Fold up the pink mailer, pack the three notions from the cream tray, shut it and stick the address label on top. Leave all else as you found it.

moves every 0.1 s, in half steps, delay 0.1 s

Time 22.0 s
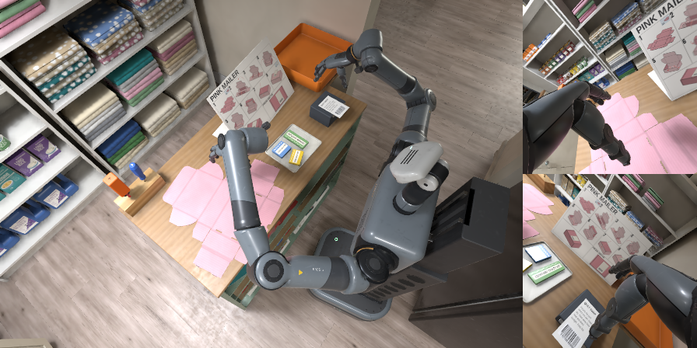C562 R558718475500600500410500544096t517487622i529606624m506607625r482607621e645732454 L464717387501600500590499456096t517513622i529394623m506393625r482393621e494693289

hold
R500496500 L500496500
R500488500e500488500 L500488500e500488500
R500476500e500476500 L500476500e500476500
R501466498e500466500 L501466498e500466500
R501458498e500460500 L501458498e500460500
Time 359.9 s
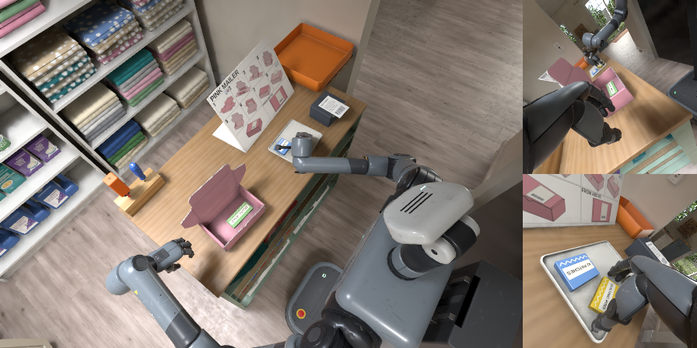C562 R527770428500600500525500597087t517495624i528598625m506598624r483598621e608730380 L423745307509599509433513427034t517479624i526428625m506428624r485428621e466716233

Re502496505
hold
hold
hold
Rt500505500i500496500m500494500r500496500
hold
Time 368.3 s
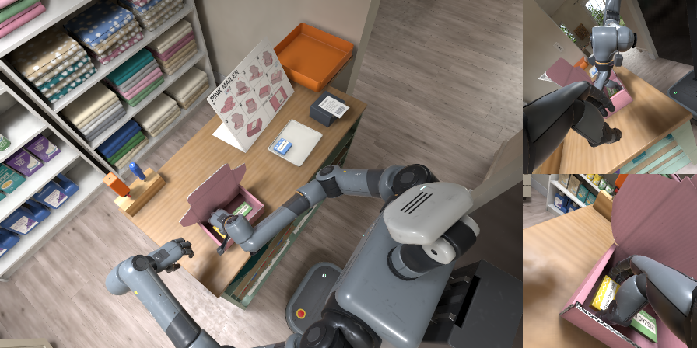C562 R448771342500600500427500568066t517506623i527588625m506588624r484582621e548725366 L423745307509599509433513427034t517479624i526428625m506428624r485428621e466716233

R502426501t500499500i500502500m500502500r500502500
R503406503t500498500i500503500m500503500r500503500
R509402509t500497500i500503500m500503500r500504500e491476520
R534424531t500493500i501506500m500506500r499511500e516486538
R559452555t500494500i500504500m500504500
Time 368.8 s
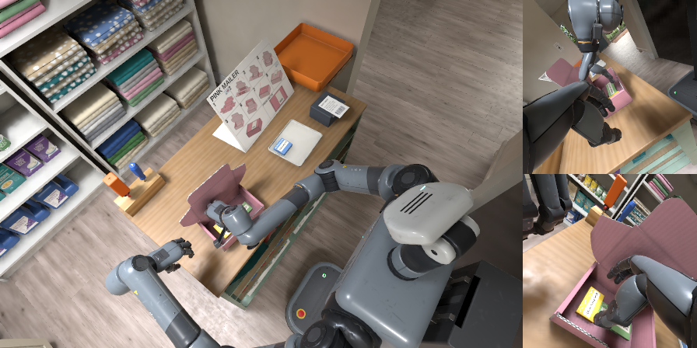C562 R449750344499600500427499568073t517503623i528592625m506592624r484586621e546721369 L422745307509599509433513427034t517479624i526428625m506428624r485428621e466716233

R574478570t500496500r499508500
R578490575
R583496575t500501500
R581496574499500497500e591502547
R581496574e594494545
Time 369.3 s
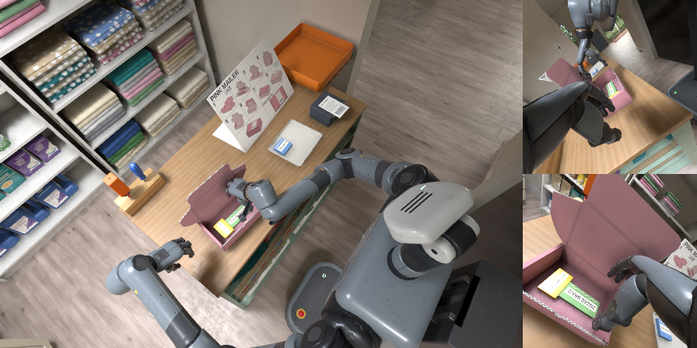C562 R470745362499600500427499568081t517498623i528595625m506595625r483595621e564723382 L423745307509599509433513427034t517479624i526428625m506428624r485428621e466716233

R578496575e595490538
R579496577
R577496578
R570498582
R562500587500498500500
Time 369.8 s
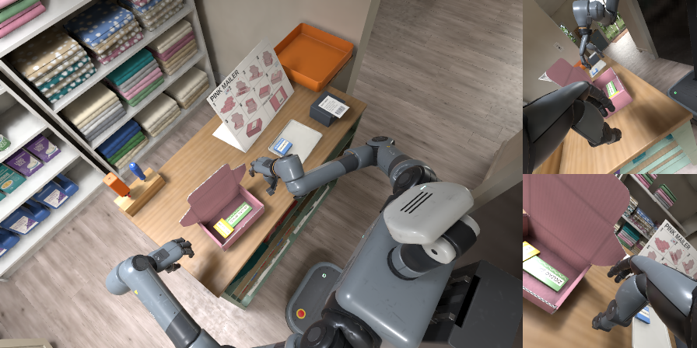C562 R493744385500600500427500568080t517499623i528595625m506595625r483595621e596719392 L423745307509599509433513427034t517479624i526428625m506428624r485428621e466716233

R552502594500496500500
R543504599500496500500
R534506605501496498500e554458511
R525508606501494498500
R520510606500494500500
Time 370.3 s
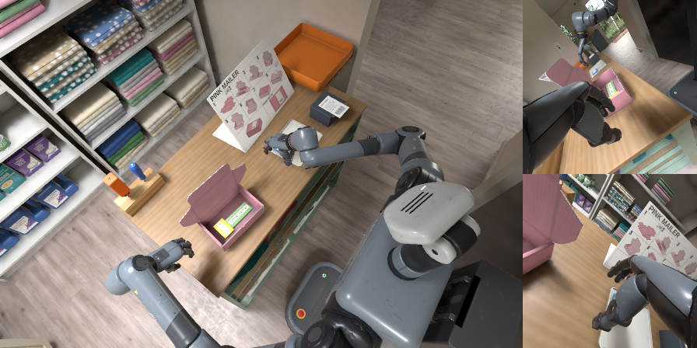C562 R504745409500600500424500565080t517499623i528595625m506595625r483595621e612711394 L423745307509599509433513427034t517479624i526428625m506428624r485428621e466716233

R519514605500494500500
R518524602500494500500
R514540590
R509558557502498501500
R504564520502498501500
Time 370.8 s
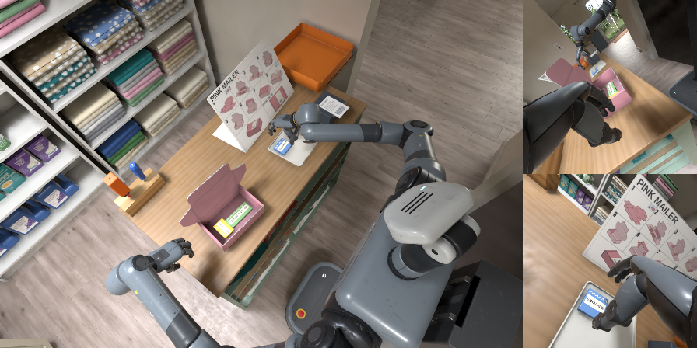C562 R508752435500600499421501561080t517499623i528595625m506595625r483595621e615706396 L423745307509599509433513427034t517479624i526428625m506428624r485428621e466716232

R502542501
hold
hold
hold
R498516499t500504500i500497500m500497500r500498500
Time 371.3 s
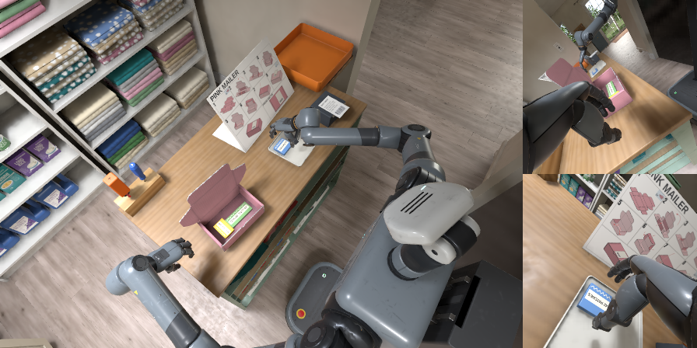C562 R509759436500600500420500560080t517499623i528595625m506595625r483595621e615709394 L423745307509599509433513427034t517479624i526428625m506428624r485428621e466716233

R496530500t500505500i500495500m500495500r500496500
R496532500m500495500
R496526498t500505500m500499500r500496500
R499522497t499501500i500499500m500499500
R500516500i500499500
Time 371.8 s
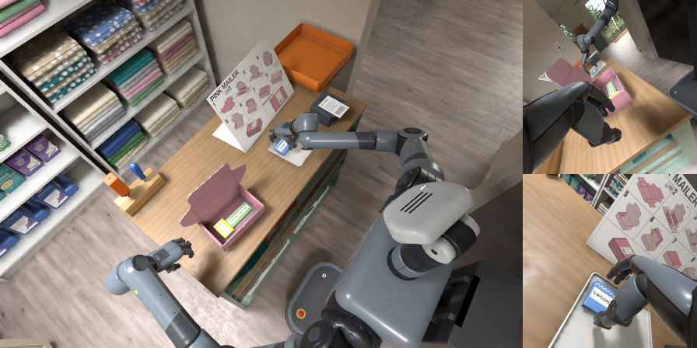C562 R508766435500600500420500560070t517504623i528590625m506591624r483591621e613712393 L423745307509599509433513427034t517479624i526428625m506428624r485428621e466716233

R500514500
R500514500
R506510496
R510504493
R510498492
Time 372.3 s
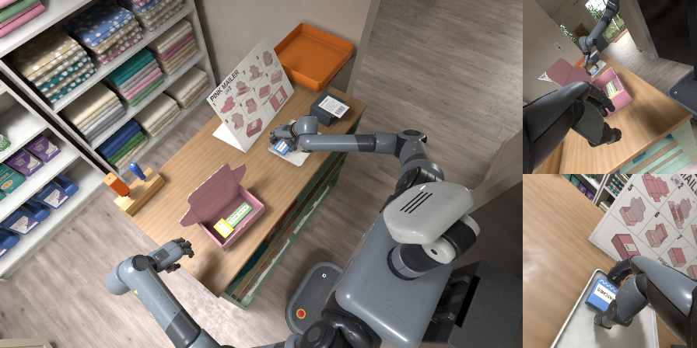C562 R509769435500600500420500560070t517504623i527590625m506590625r484590621e613714392 L422745307509599509433513427034t517479624i526428625m506428624r485428621e466716233

R510498492
R506506496
R499512502
R494514504
R494512504
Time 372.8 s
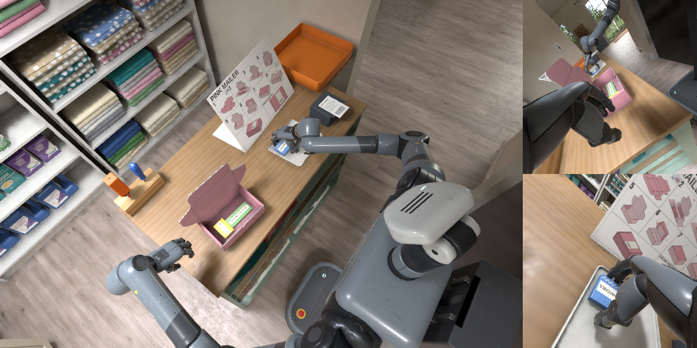C562 R510771434500600500420500560070t517504623i527590625m506590624r484590621e615714391 L423745307509599509433513427034t517479624i526428625m506428624r485428621e466716233

R497508501
hold
hold
hold
Rt500506500i500495500m500495501r500496500
R502504501
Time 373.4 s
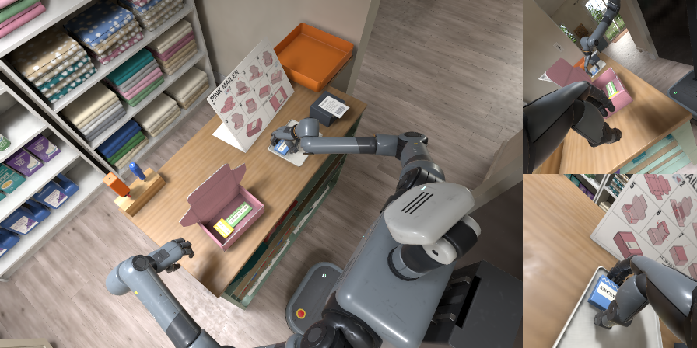C562 R509771435500600501420499560068t516504623i527589625m506588624r484589621e614715391 L423745307509599509433513427034t517479624i526428625m506428624r485428621e466716233

Ri500495500r500496500
R503504499t500505500i500495500m500495500r500496500
Rt500505500i500495500m500495500r500495500
Ri500495500m500495500
Rt500499500i500501500m500495500r500495500
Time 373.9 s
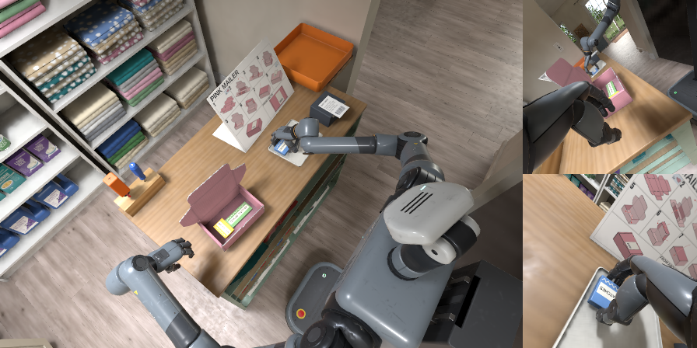C562 R509771435500600501420499560056t516511623i527582625m506583625r484583621e614715391 L423745307509599509433513427034t517479624i526428625m506428624r485428621e466716232

Rt501500500i500499500m500499500r500500499
R503496499t501506500i500497500r500500499
R503486499t501513500i500494500m500499500r500499500
R502470501t500516499i499493500m500497500r500498500
R500458500t500514499m500496499
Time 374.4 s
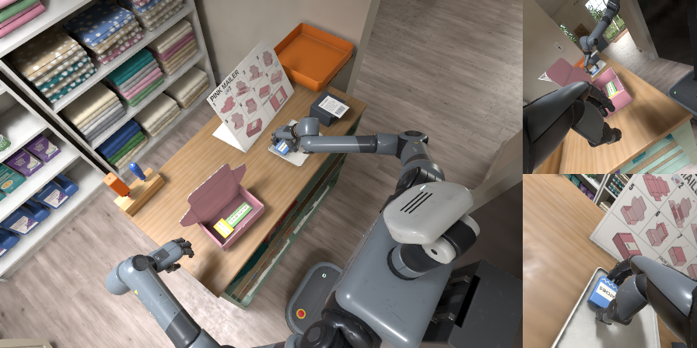C562 R509768435500600500420500560054t517512624i527582625m506583625r484582621e615713392 L423745307509599509433513427034t517479624i526428625m506428624r485428621e466716233

R500450500i499491499m500495499
R500454500e505474513
R500470500
hold
hold
